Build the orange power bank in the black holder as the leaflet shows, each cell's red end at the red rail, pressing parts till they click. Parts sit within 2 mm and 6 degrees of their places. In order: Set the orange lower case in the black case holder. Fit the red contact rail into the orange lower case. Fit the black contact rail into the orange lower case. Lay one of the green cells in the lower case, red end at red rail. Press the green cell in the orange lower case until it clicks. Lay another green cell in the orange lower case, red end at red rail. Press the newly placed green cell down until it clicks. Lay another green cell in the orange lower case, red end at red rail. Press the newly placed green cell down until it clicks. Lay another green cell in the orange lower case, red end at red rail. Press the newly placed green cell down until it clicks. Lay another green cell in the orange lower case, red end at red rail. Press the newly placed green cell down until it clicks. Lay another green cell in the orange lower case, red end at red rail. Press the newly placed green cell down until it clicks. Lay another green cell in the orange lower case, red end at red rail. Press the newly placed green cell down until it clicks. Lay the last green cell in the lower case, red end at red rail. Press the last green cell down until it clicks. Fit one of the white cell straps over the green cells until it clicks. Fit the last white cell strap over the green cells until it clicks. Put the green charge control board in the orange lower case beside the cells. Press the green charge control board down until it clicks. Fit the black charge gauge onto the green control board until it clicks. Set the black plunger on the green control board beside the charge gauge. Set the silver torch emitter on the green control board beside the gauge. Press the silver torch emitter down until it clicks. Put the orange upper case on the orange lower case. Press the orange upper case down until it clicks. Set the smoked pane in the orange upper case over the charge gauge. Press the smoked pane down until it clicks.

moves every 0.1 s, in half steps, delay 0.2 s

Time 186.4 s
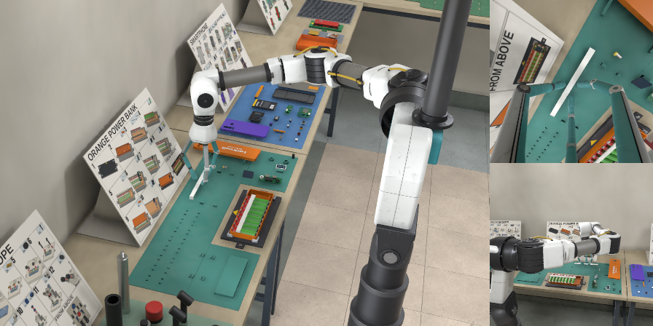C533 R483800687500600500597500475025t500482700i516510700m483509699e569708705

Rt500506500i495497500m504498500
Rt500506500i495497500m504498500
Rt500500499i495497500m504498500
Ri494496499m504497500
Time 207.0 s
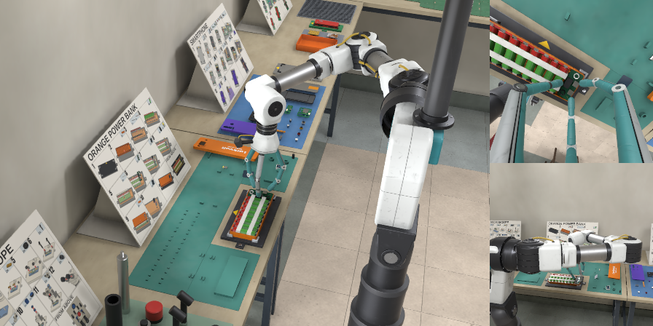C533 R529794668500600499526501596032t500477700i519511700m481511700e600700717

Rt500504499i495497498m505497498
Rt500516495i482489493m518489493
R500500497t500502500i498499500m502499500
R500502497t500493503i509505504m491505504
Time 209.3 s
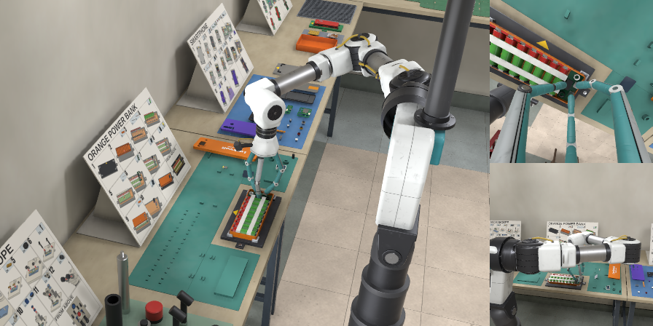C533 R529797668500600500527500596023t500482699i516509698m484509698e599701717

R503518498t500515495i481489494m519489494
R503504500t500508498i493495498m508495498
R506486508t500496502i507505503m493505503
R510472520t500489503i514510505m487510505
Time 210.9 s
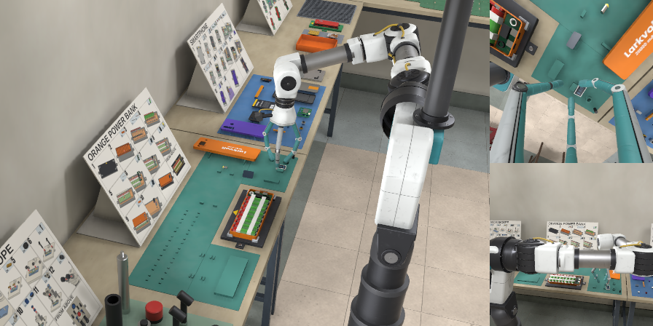C533 R545793710500600500518501598037t500475699i521512699m479512699e630691718

hold
hold
hold
hold
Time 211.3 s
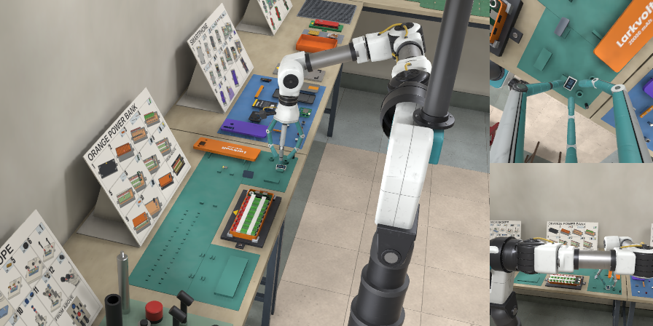C533 R547795715500600499517501599037t500475699i521512699m479512699e631691718

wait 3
R500512497
R500524497502500499500
R500530497
R499526498
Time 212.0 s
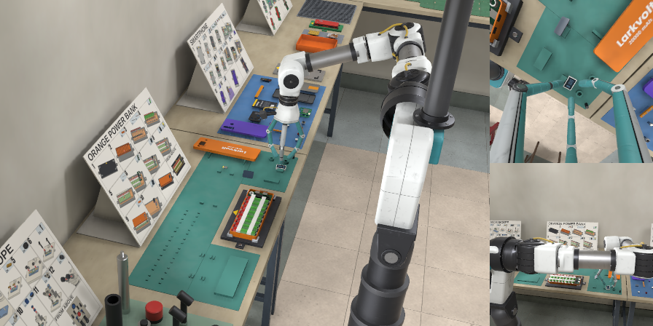C533 R547796715500600499517501599037t500475699i521512699m479512699e630692718

R500518497
R503512498t500502500i498499500m502499500
R503506498t500507500i493496500m507496500
Rt500510501i491495500m509495500
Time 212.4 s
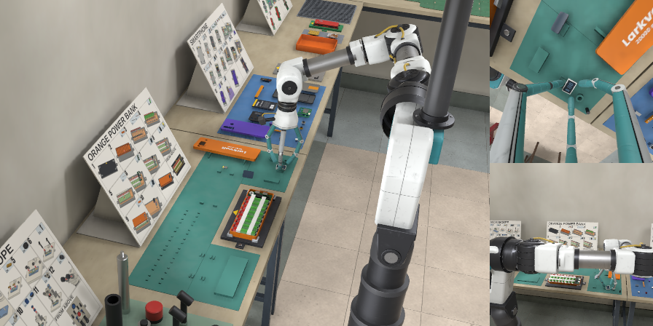C533 R547801715500600500517500599036t500475699i521512699m479512699e629693718

R503506500t500510501i496498500m504498500
Rt500505500i497498500m504498500
Rt500507499m502499500
Rt500506498i495497498m505497498
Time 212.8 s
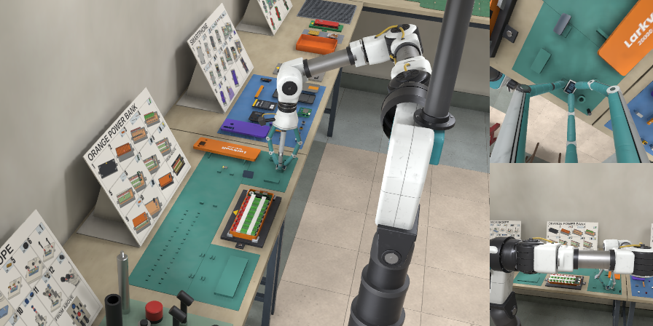C533 R547801714500600499517501599022t500480700i513508699m486508699e629693718

Rt500511496i490494496m509495496
Rt500514496i488493495m512493495
Rt500511497
Rt500506499i493497498m507496498
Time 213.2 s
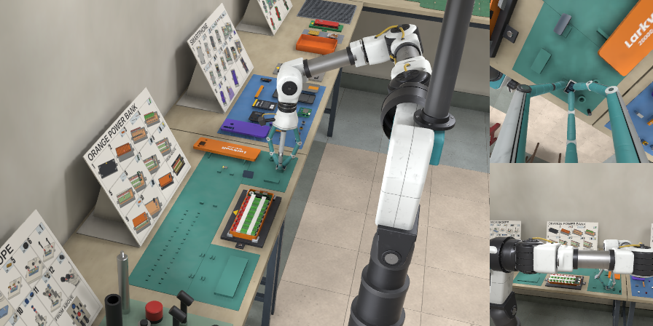C533 R547801714500600499517501599005t500486697i505503697m494503696e628693718

Rm507497498
hold
Rt500502500i496499499m504499499
Rt500500501i499501500m501500500
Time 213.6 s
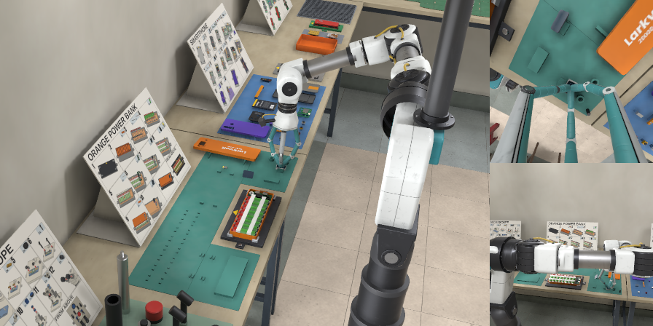C533 R547802715500600500517500599000t500492697i505501697m495502697e628693718

Rt500499501i501502501m499501501
Rt500498501i502502501m498502501
Rt500497501i502502501m498502501
Ri503502501m497502501
Rt500494502i506504502m494504502
Rt500488502i511507502m489507502
Rt500484502i515509502m486509502
Rt500486502i513508502m487508502
Rt500488502i511507502m489507502
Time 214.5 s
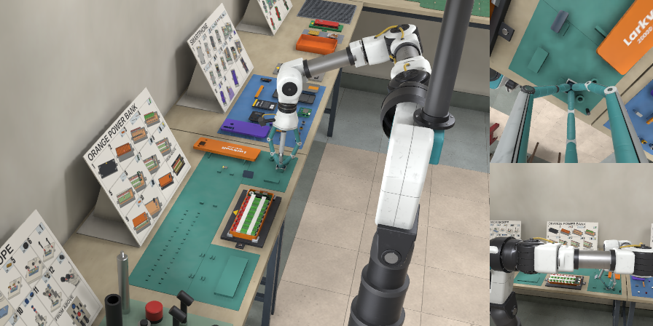C533 R547801715500600500517500598014t500485698i511506698m488506698e628693718

Rt500488503i504503501
Rt500487503i500501500m499501500
R501500492t500486503i498499500m502499500
R501488492t500485503
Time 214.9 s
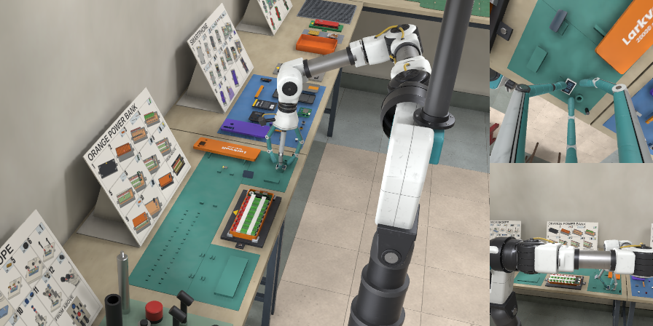C533 R547801716500600500517500598036t500482698i523514700m476514700e629693718

R500474490t500484503
R500462490t500484503
R501458494t500500501
R500470497t500508499
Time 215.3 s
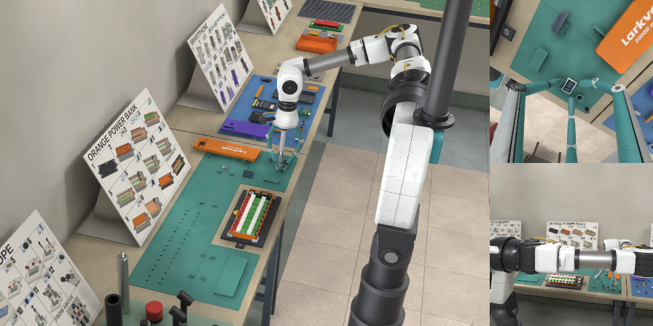C533 R547798715500600500517500599043t500466701i521513700m478513700e629692718

Rt500509499
Rt500505499
hold
hold
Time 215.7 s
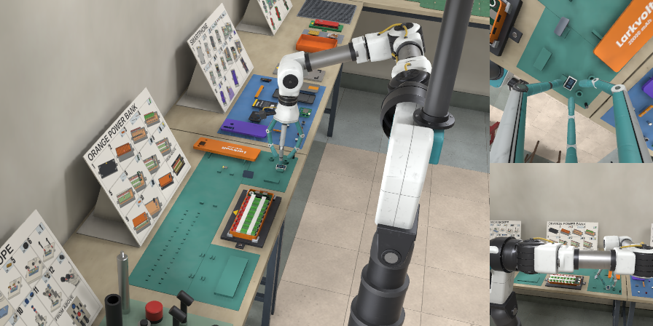C533 R547795715500600500517500599037t500475700i521513700m478513700e630691718

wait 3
R503512498
R504526499500500503500
R504532499
R504528499
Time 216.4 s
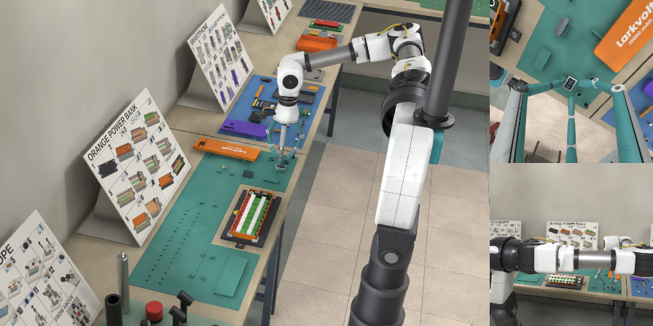C533 R547797715500600500517500599037t500475700i521513700m478513700e630692718

R500518497
R500512497t500504500i497498500m503498500
Rt500509500i492495500m508495500
Rt500502499i498498499m502498499
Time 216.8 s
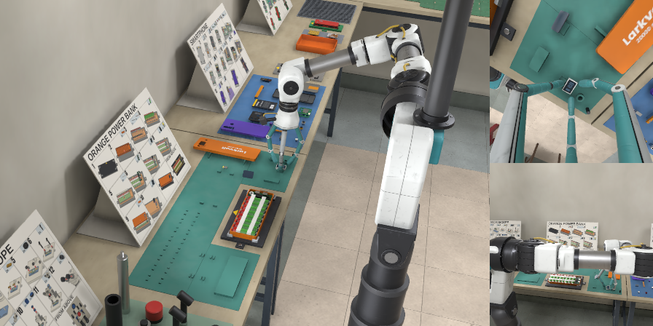C533 R547801715499600499517501599035t500476699i521512700m479512700e630692718

R501508502t500507498i493496497m507496497
Rt500512497i488493496m512493496
Rt500514497i487493496m513493496
hold
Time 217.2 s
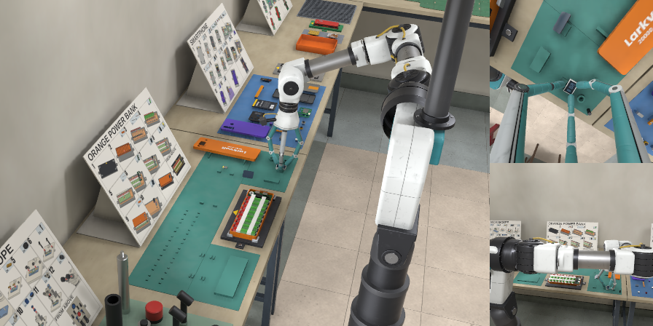C533 R547801714499600499517501599016t500481698i511506697m489506697e629692718

Rt500507499i495497499m506497499
Ri495497499
Rt500504500i494497499
Rt500505499i493497498m506497498
Rt500503500i496498499m504498499
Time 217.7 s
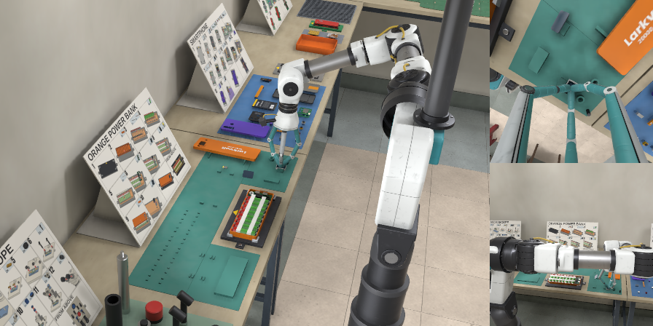C533 R547802715499600500517501599000t500493697i505502697m495502697e629693718

Rt500501501i498500500m502500500
Rt500499501i500501501m500501501
Rt500498501i502501501m498501501
Rt500497501i502502501m498502501
Rt500497501i503502501m497502501
Rt500493502i506504502m494504502
Rt500487502i511507502m489507502
Rt500484502i515509502m485509502
Rt500486502i513508502m486508502
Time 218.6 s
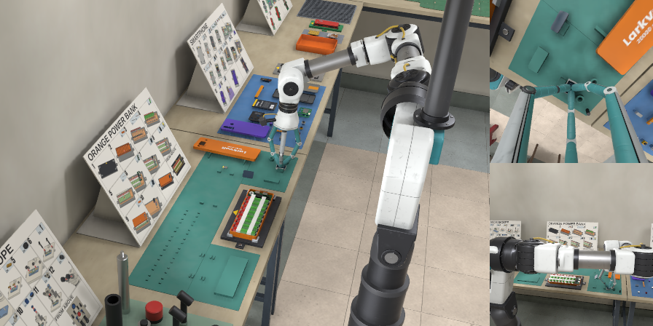C533 R547801715499600500517500599009t500488698i509505698m491505698e629692718

Rt500489502i511507502m488507502
Rt500488502i504502501m489507503
Rt500487503i500499500m498502501
R502500493t500486503i498499500m502499500
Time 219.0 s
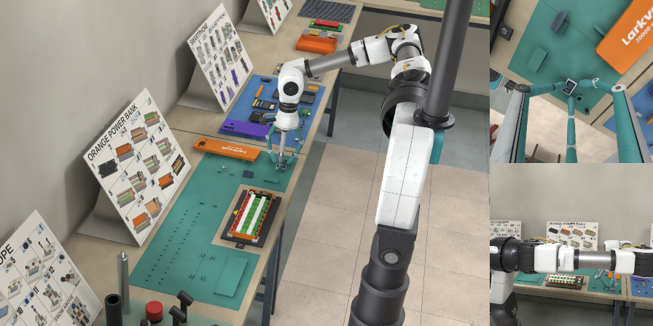C533 R547801716499600500517500598036t500482698i523514700m476514700e629692718

R501488492t500485503
R501474492t500484503
R502462489t500485503m501499500
R501458494t500499501
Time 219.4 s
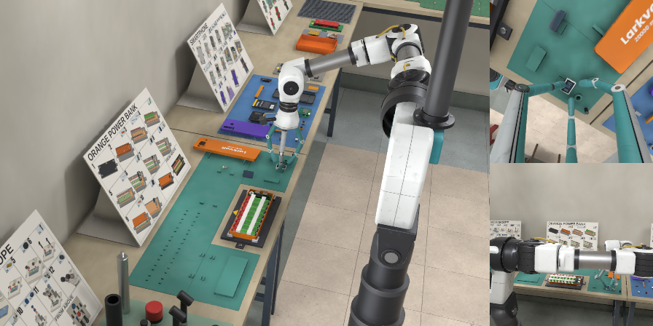C533 R547800715499600500517501598041t500470700i521513700m477513700e630692718

R502470496t500508499
Rt500509499
Rt500505499
hold
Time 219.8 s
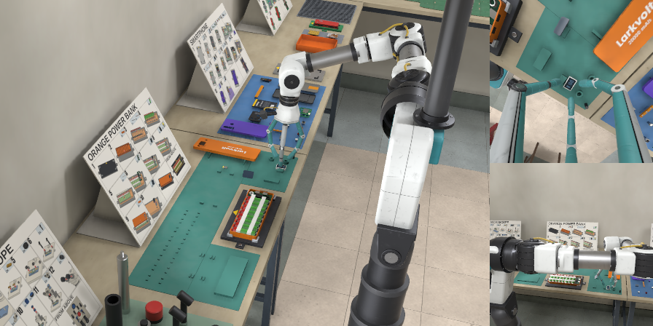C533 R547795715499600500517500599039t500473700i521513700m478512700e631691717

hold
Rt500501500
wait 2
R499512496510504493500
R497524492518506487500
R496530491515504486500
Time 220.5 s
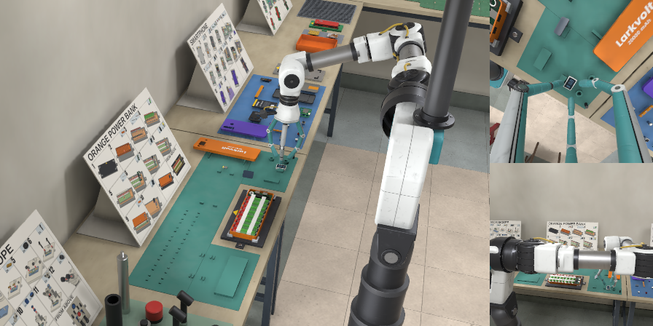C533 R547795715500600501518499598037t500475700i521513700m478512700e631691718

R496526495510502493500
R502518499
R504512499t500504500i497498500m503498500
Rt500509500i492495500m508496500
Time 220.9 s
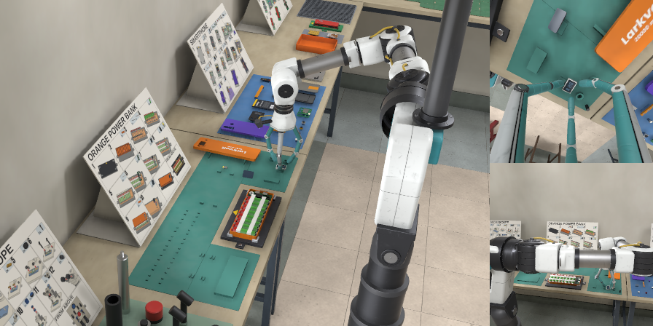C533 R547800715506600508520491598037t500476700i521513700m478512700e625694718

Rt500502500i497498499m503499499
Rt500507498i493496497m508496497
R504510505t500512497i488493496m512493496
Rt500514497i487492496m513492496
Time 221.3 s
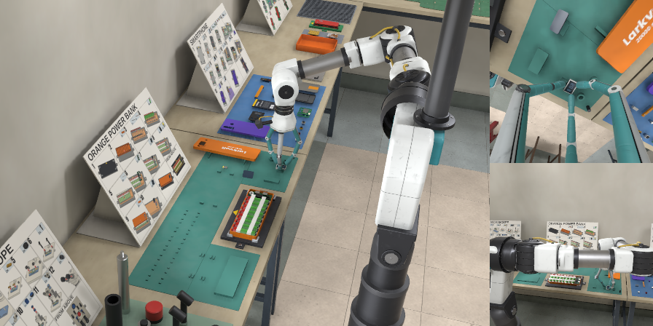C533 R547800714505600507519492598025t500479699i515509698m485509699e625694718

Ri492495497
Rt500506499i494497498m506496498
hold
Ri494497499m506497499
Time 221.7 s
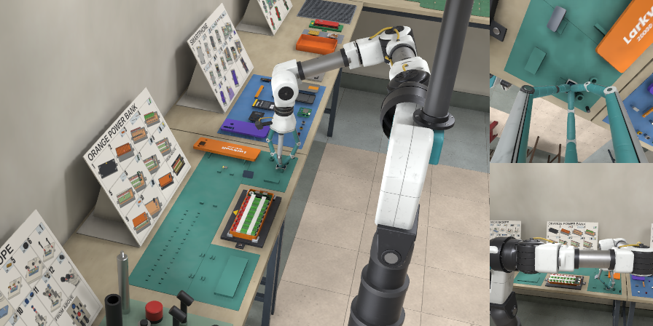C533 R547802715506600508520491598000t500493696i505502695m495502696e625694718

Rt500493504i507505504m493505504
Rt500492504
Rt500491504
Rt500490504i504502502
Rt500488504i506503502m498501500
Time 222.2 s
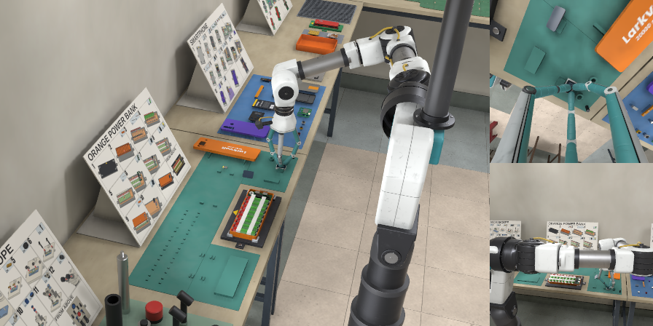C533 R547801715506600508520491598009t500491698i509505699m488507700e625694718

Rt500480503i512507501m493504500
Rt500474503i516510501m491505500
Rt500473502i512507500
Ri502501500m496502500
Rt500481503i497498500
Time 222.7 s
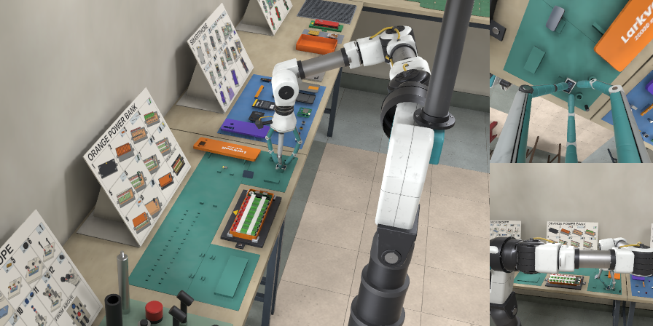C533 R547801716506600508520491598033t500480699i523514700m481511700e625694718

R500502490
R500490490t500481504
R500476490
R500464487t500481503
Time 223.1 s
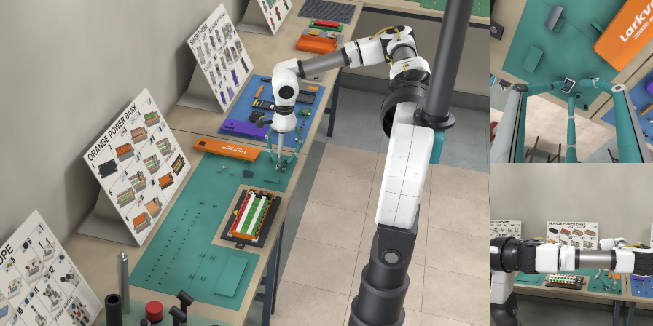C533 R547801716506600508520491598036t500478698i522513700m478512700e625694718

R500460490t500491501
R501470494t500510499
Rt500515499
R502494499t500512499
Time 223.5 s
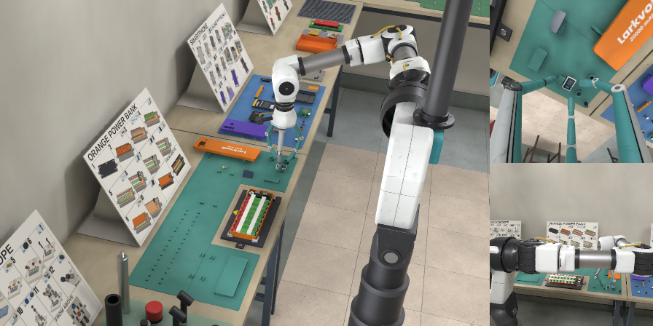C533 R547796715506600508519491598048t500460701i522513700m478512700e627693718

Rt500506499
Rt500502499
R502500496498500501500t500499500i501501500m498501500
R501508484492500506500t500495500i504502500m496502500
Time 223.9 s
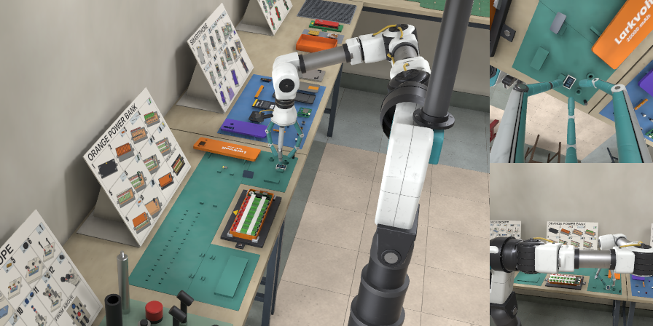C533 R547795715506600508519491598037t500475700i522513700m478512700e627693718

R502520476486502511500t500496500
R499526476486502511500
R500528483
R500524490
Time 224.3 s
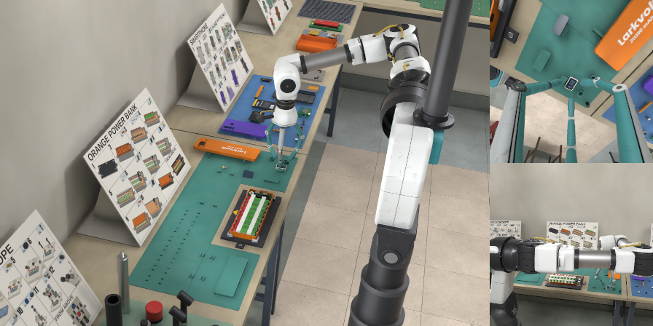C533 R547797712502600503520497598046t500471700i525515700m475514700e629692718

R500518493
R499510496
R500506497
R494504499
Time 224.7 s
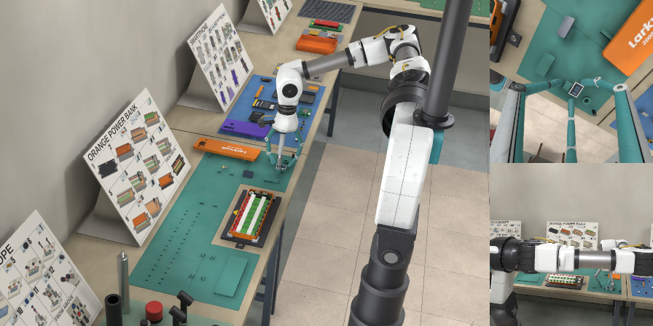C533 R546801711500600500521500598046t500471700i526515700m474514700e628693718

R487500500
R480498500
R477498502m501500500
R478498504
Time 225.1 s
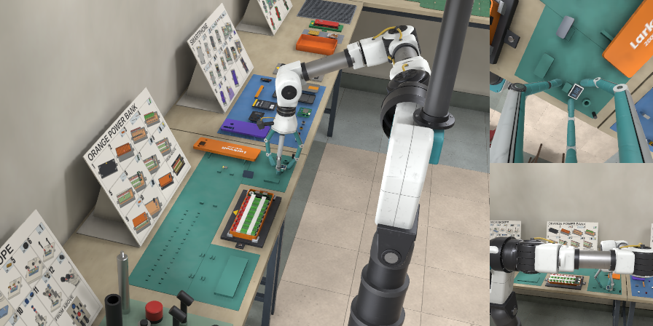C533 R545802711500600500520500598046t500471700i524515700m474514700e626694718

R481498502i502500500
R490492500
R499484498m501500500
R505472504
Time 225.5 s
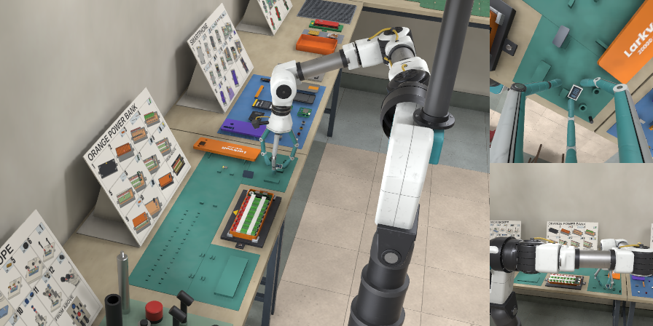C533 R541802712500600500521500598046t500471700i525514700m474515700e623695718

R508466511t500503500i497499500m503499500
R507466520t500503499i496498499m504498499
R507472522t500508498i491495498m509495498
R505482516t500501500i499500500m501500500
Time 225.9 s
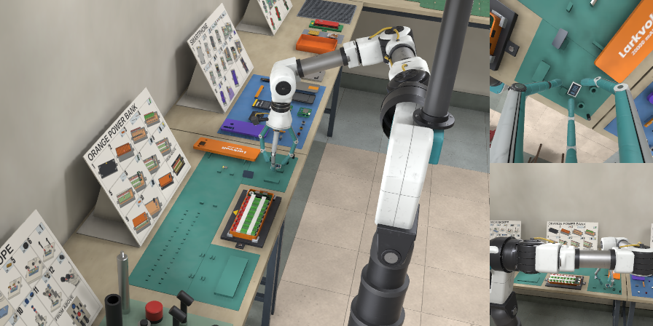C533 R542798713500600500521500598043t500473700i525514700m476514700e626694718

R504490509t500503499i496498499m504498499
Rt500498501i502501501m497501501
hold
hold
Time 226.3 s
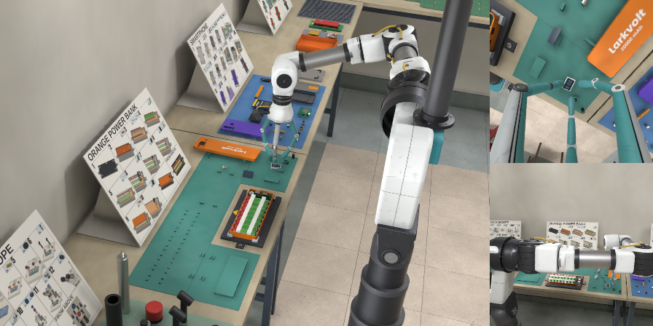C533 R542796716500600500520500598032t500477698i519511698m481511698e627693718

hold
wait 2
R502510493500496500500
R503524490500492500500
R504530492
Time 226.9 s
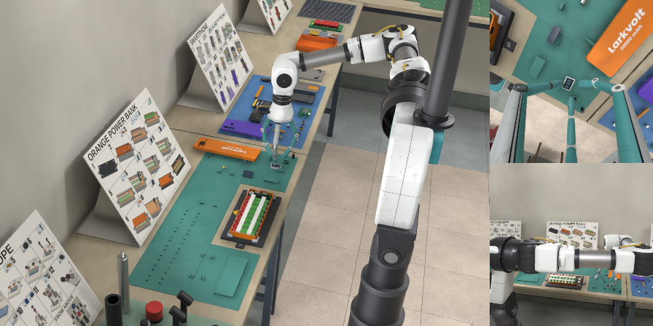C533 R542796716500600500520500598037t500475699i521512699m479512699e627693718

R502526496
R500516497
R500512497t500503500i498499500m502499500
Rt500508500i493496500m507496500
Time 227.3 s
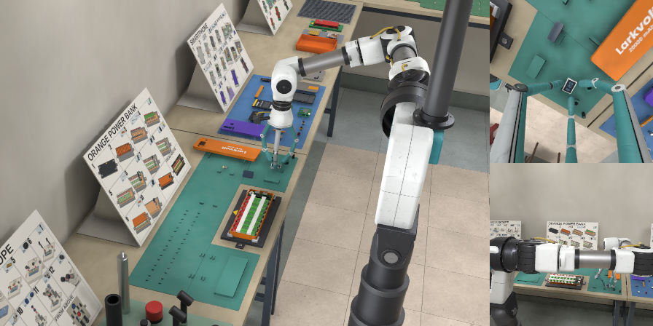C533 R543801716500600500517500599037t500475699i521512699m478512699e625694718

Rt500501500i499499500m502499500
Rt500505498i493496498m507496498
Rt500507498i492496497m509495497
hold
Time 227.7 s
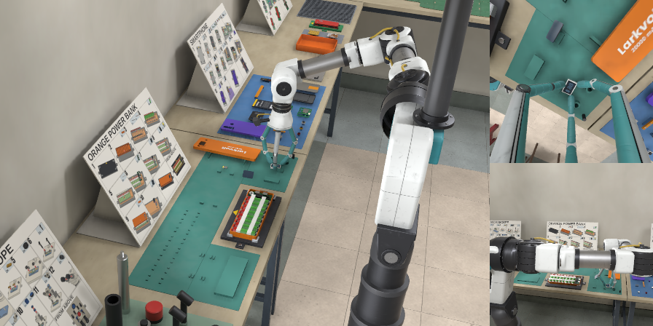C533 R543802716500600500517500599028t500479699i517510699m482510699e625695718

Rt500506499i497497499m507495498
Rt500505499i496496499m507495498
Rt500505499i494495499m507495498
Rt500505498i493495497m508494497
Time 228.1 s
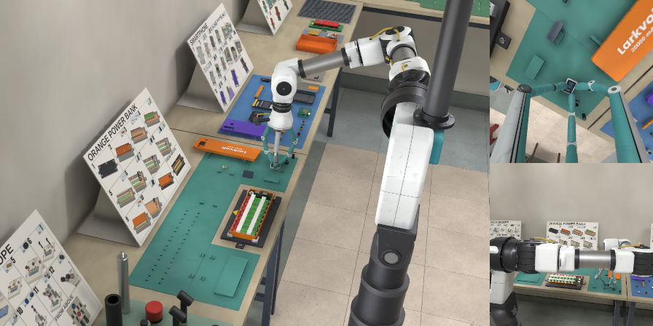C533 R543802716500600500517500599017t500484698i512508698m487508698e625695718

Rt500507498i492494497m509494497
R500498497
R500494497
R500492497
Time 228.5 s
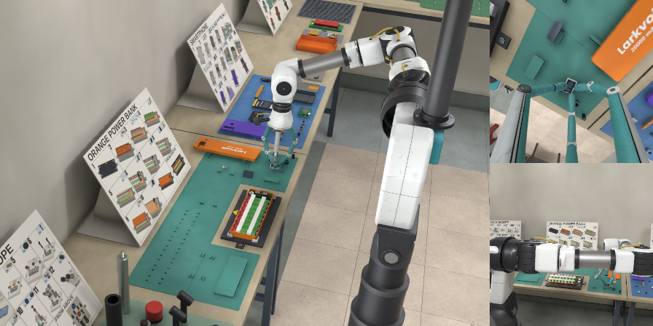C533 R543802716500600500517500599016t500484698i509508697m488508698e625695718

R502484496
R501468494
R498450487500502500500
R487442457500506500500
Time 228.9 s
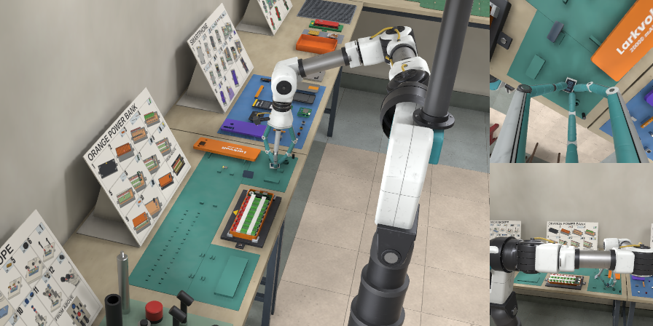C533 R543800716500600500517500599014t500483698i508507697m489508698e626694718

R478448421500508500500
R467464390500510500500
R462482373500510500500
R457494364500510500500e430520503
